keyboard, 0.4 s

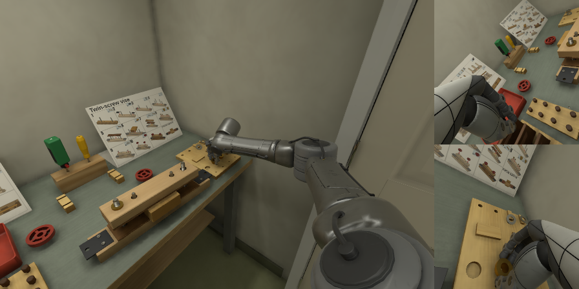R -12 579 807, 0 100 0, -40 0 92, 27, tips 15 28 134, 26 71 135, 6 72 135, -11 44 66. L -517 366 152, 0 100 0, 34 0 -94, 0, tips 18 -45 134, 26 -55 135, 6 -53 135, -11 -45 65. Base. Head -40 31. Camera 1419, 0 52 85, 100 0 0

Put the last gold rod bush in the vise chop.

R> r11 x15 thumb 0 1 -1 index 0 -1 0 ring 0 1 -5
